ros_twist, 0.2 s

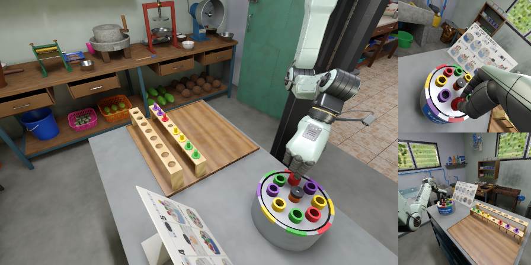R 413 380 167, -3 -3 -100, 92 38 -4, 1, tips 20 40 148, 22 67 150, 8 54 76, -14 51 68. Camera 840 594 648, -32 -69 -65, -90 43 0

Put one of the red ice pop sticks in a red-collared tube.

twist: {linear: {x: 0.004, y: 0.000, z: -0.001}, angular: {x: 0.00, y: 0.00, z: -0.04}}
gripper: {position: 0.000}
thumb: {thumb_x: -0.002, thumb_y: -0.022, thumb_z: 0.007}
index: {index_x: -0.003, index_y: 0.032, index_z: 0.011}
middle: {middle_x: 0.000, middle_y: 0.000, middle_z: 0.000}
ring: {ring_x: 0.000, ring_y: 0.000, ring_z: 0.000}
